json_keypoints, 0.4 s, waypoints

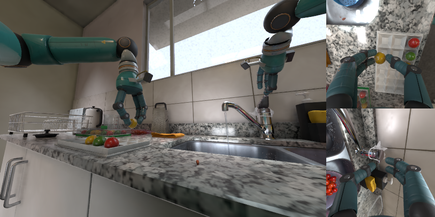R 717 -111 372, 82 0 -57, 57 -1 82, 21, tips 0 -20 145, 12 19 147, -12 19 147. L 410 282 243, 8 -9 -99, -100 1 -8, 20, tips 0 19 145, 12 -16 145, -12 -20 146. Base. Head 29 -9. Camera 165 41 227, 86 48 15, 49 -87 0
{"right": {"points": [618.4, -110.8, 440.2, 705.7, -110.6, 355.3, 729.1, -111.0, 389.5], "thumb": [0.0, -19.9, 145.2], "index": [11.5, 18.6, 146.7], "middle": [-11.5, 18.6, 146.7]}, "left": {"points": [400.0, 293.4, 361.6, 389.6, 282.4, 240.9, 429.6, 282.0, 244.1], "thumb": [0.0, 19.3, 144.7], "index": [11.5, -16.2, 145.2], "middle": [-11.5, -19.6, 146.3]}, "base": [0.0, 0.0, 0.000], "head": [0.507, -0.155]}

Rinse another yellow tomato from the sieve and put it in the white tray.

{"right": {"points": [618.7, -110.6, 441.1, 705.3, -110.7, 355.5, 729.2, -111.1, 389.8], "thumb": [0.0, -19.6, 145.2], "index": [11.5, 18.3, 146.3], "middle": [-11.5, 18.3, 146.3]}, "left": {"points": [342.3, 351.6, 357.5, 330.9, 349.0, 237.3, 357.1, 348.4, 237.7], "thumb": [0.0, 15.5, 143.6], "index": [11.5, -15.2, 144.8], "middle": [-11.5, -14.3, 144.6]}}
